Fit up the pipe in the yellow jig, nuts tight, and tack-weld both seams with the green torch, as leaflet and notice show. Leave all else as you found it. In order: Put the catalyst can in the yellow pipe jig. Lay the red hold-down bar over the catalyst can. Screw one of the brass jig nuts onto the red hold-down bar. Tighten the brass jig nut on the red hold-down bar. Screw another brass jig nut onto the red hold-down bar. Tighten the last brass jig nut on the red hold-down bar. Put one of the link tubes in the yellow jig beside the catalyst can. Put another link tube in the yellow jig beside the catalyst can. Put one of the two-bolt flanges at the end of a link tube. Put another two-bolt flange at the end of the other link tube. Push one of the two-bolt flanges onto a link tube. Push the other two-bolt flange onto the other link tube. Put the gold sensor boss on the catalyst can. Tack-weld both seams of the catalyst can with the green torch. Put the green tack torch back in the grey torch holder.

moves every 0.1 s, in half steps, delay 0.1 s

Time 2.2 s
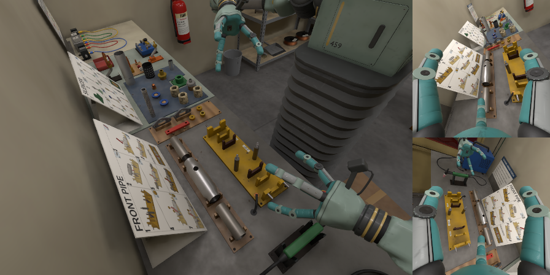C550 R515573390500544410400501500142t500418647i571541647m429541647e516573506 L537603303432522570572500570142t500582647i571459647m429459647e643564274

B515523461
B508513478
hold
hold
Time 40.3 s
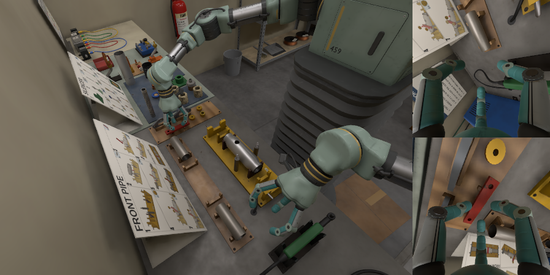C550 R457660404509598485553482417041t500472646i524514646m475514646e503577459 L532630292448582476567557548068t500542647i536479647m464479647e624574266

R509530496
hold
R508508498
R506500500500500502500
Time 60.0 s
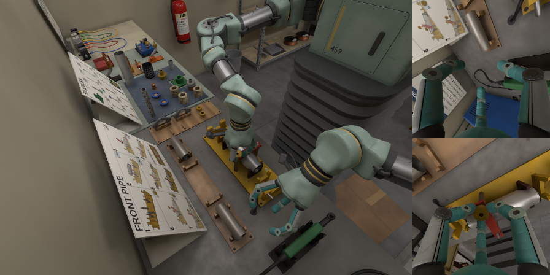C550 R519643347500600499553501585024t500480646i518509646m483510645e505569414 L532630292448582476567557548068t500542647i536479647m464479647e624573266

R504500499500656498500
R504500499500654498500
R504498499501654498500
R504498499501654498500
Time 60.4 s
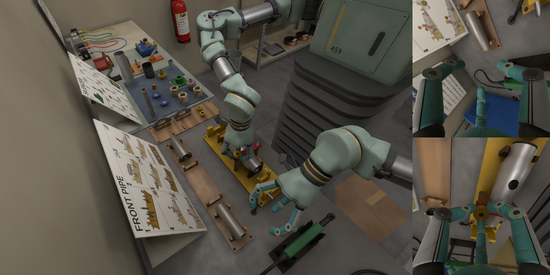C550 R519643347500600499598500519024t500480646i518509646m483510645e505564413 L532630292448582476567557548068t500542647i536479647m464479647e624573266

R504498499502656500500
R504498499500656500500
R504498499500656500500
R504498499500656500500e506466490
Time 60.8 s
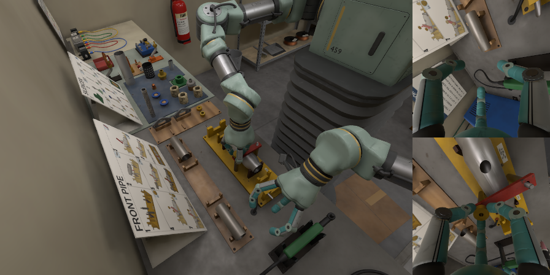C550 R519643347500600499581499441024t500480646i518509646m483509645e506558411 L532630292448582476567557548068t500542647i536479647m464479647e624573266

R504498499500654498500
R504498499500654498500
R504498499500654500500
R506498499500656500500
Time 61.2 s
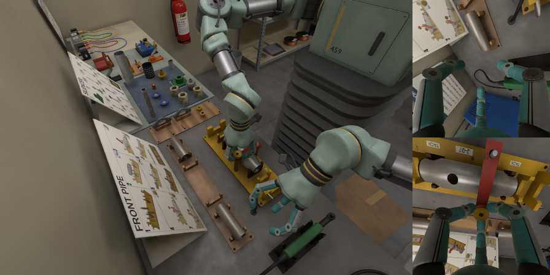C550 R519643347500600499512499401024t500480646i518509646m483509645e507551408 L532630292448582476567557548068t500542647i536479647m464479647e624573266

R506498499500656500500
R504498499500656500500e509480487
R504498499500654500500e506488492
R504496499500654500500e500502500
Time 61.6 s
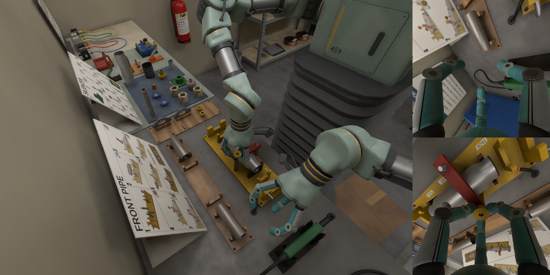C550 R519643347500600499435499424024t500480646i517509646m483509645e510545405 L532630292448582476567557548068t500542647i536479647m464479647e624573266

R504496499498654500500e495512505
R504496499498656500500e495516503
R504498499500656500500t500512495i486492493m514492493
R504498499500656500500t500504498i495497498m505497498
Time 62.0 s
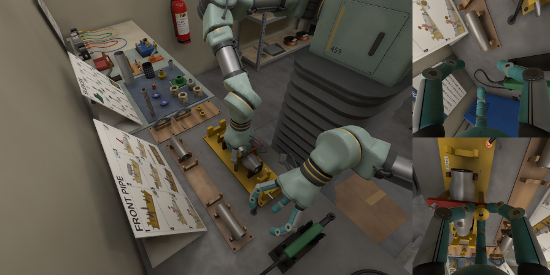C550 R519643347500600500400500495024t500480646i517509646m483509646e510543404 L532630292448582476567557548068t500542647i536479647m464479647e624573266

R504498499500640500500t500499500i501500500m499500500
R506498499500564500500t500498500i502501500m498501500
R504498499500476500500t500497500i503501500m498501500
R504498501500402500500t500497500i502501500m498501500
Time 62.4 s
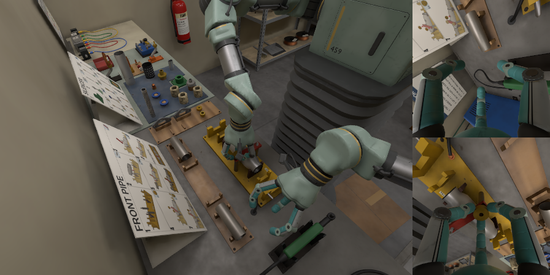C550 R519642347500600500422500562028t500478646i519510646m481511646e513539401 L532630292448582476567557548068t500542647i536479647m464479647e624573266

R504500501500366502500i502501500m499501499
R502500501500352502500
R504500501500348502500t500499500i502501500m499501500
R504500501500346502500t500498500i502502500m498501500
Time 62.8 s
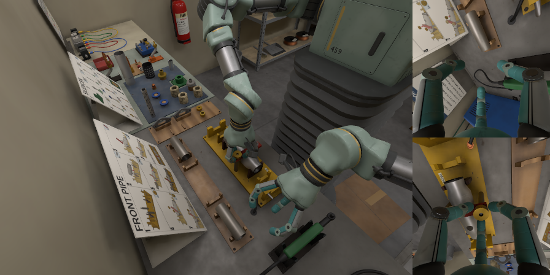C550 R519642347500600500400500510033t500475646i521511646m479512646e510544405 L532630292448582476567557548068t500542647i536479647m464479647e623573266

R506498500500346500500m498501501
R504500499500346502500
R504500499500346500500
R504500499500346502500
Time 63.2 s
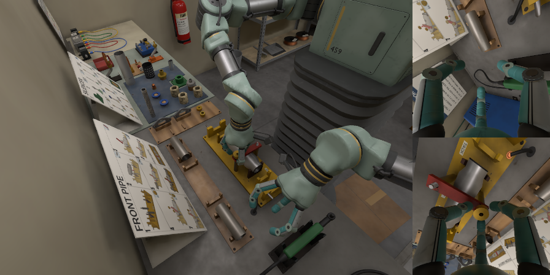C550 R519642347500600499425499434037t500474646i523513646m477513646e507551408 L532630292448582476567557548068t500542647i536479647m464479647e624573266

R504498499500346502500
R504500501500346502500
R504498501500346500500
R504500501500346500500
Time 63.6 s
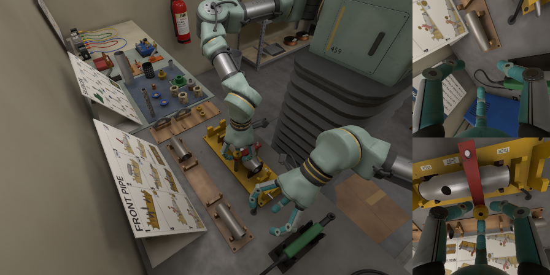C550 R519642347500600499496499400037t500473646i523513646m477513647e506557411 L532630292448582476567557548068t500542647i536479647m464479647e624573266

R504500499500346500500
R504500499500346502500
R504500499500346502500
R504498499500346502500
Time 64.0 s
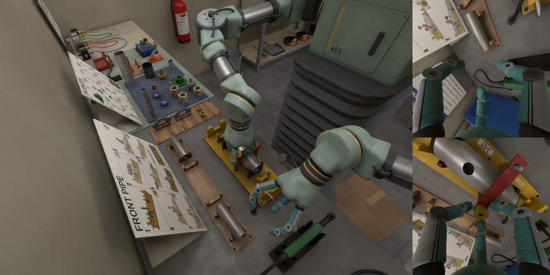C550 R519642347501600499570499429037t500473646i523513646m477513647e505564413 L532630292448582476567557548068t500542647i536479647m464479647e624573266

R504498499500346502500
R504498499500346502500
R504498499500346500500
R504500501500346500500
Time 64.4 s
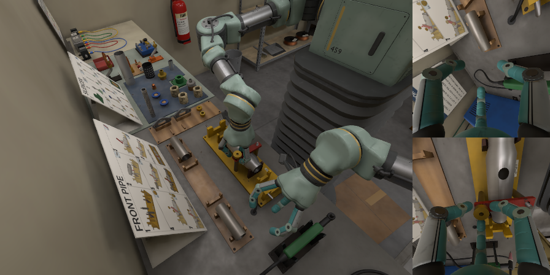C550 R519642347500600500600500502037t500473646i523513646m477513647e505569414 L532630292448582476567557548068t500542647i536479647m464479647e624573266

R504500501500346500500
R504500501499346502500
R506498499499344502500
R506498499500344502500
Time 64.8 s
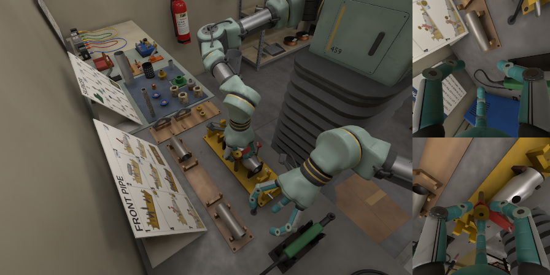C550 R519643347501600500567500574037t500473646i523513646m477513647e506575415 L532630292448582476567557548068t500542647i536479647m464479647e624573266

R504498499500346502500t500503500i497498500m504498500
R504498499500346502500
R504500499500354500500t500504501i497498501m504498500
R504500499500390500500t500504501i496498501m504498500
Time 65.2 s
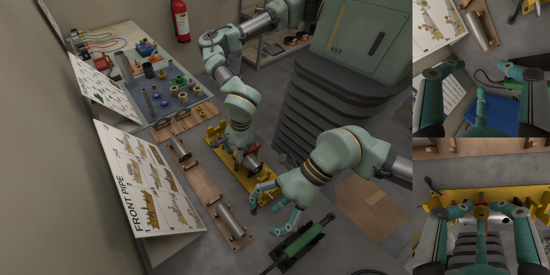C550 R519642347500600500491500600033t500475646i521512646m479512647e507580415 L532630292448582476567557548068t500542647i536479647m464479647e624573266

Rt500504500i496498500
R504498499t500502499i496498498m504498498
Rt500507497i491495495m510494495
Rt500508496i490493494m512494494
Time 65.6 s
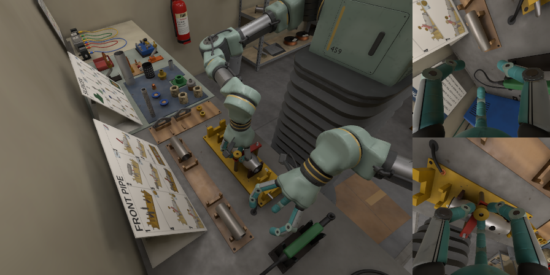C550 R519643347500600500447500585027t500479647i518511647m481510647e507583416 L532630292448582476567557548068t500542647i536479647m464479647e624573266

Rt500508496m512494494
R504496499500506502500t500509496i489493494m514493493
R504496499500544500500i488492494
R504496499500586500500t500510496i487492494m515492493
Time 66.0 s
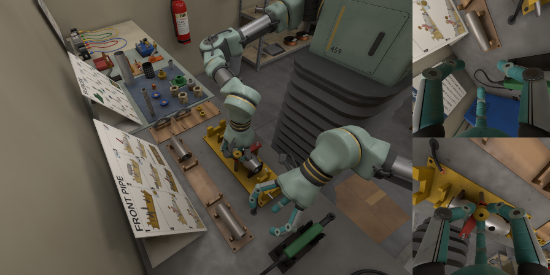C550 R519643347500600500447500585024t500480646i517510646m482510646e507583416 L532630292448582476567557548068t500542647i536479647m464479647e624573266

R504496499500622500500i486492493
R504496499500640500500t500509496i487493494m513492493
R504496499500646500500
R504496499500650500500
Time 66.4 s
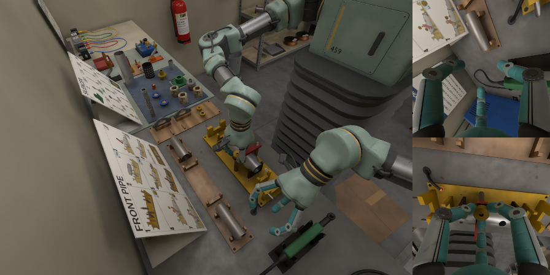C550 R519643347500600500495500600024t500480646i518509646m483510646e507579415 L532630292448582476567557548068t500542647i536479647m464479647e624573266

R504496499500650500500t500511495i485492492m515490492
R504496499500650500500t500512494i483491490m517489490
R504496499500650500500t500513494i482491490
R504496499500650500500
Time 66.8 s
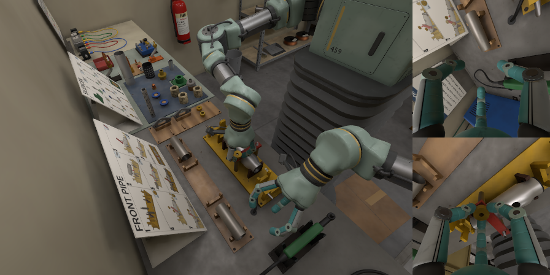C550 R519643347500600500568500574024t500480646i518509646m483510646e506574415 L532630292448582476567557548068t500542647i536479647m464479647e624573266

R504496499500650500500
R504496499500650500500
R504496499500650500500
R504496499500650500500
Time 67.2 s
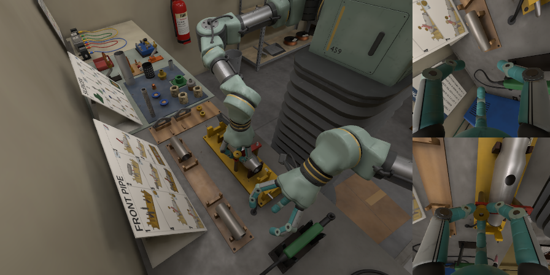C550 R519643347500600500600500504024t500480646i518509646m483510646e505568414 L532630292448582476567557548068t500542647i536479647m464479647e624573266

R504496499500650500500
R504496499500650498500
R504496499498650499500
R504496499498650500500
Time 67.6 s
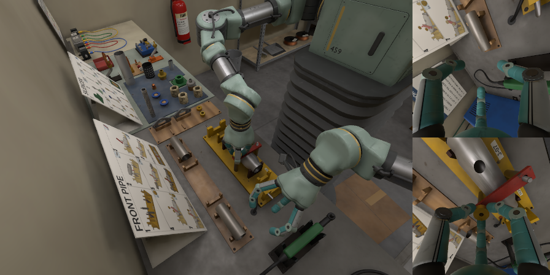C550 R519643347500600500573500431024t500480646i518509646m483510646e505563412 L532630292448582476567557548068t500542647i536479647m464479647e624573266

R504496499500650500500
R506496499500650500500
R504496499500650498500
R504496499500650500500i482492491m517489490
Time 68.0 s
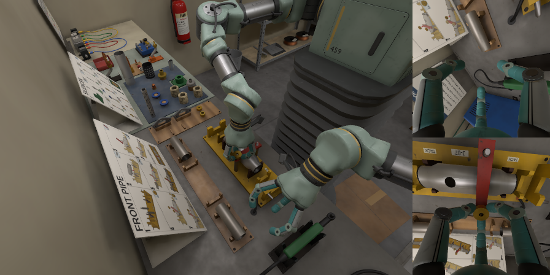C550 R519643347500600499502499400024t500480646i518509646m483510646e506557411 L532630292448582476567557548068t500542647i536479647m464479647e624573266

R504496499500650498500
R506496499500650500500
R504496499500650500500
R504496499500650500500
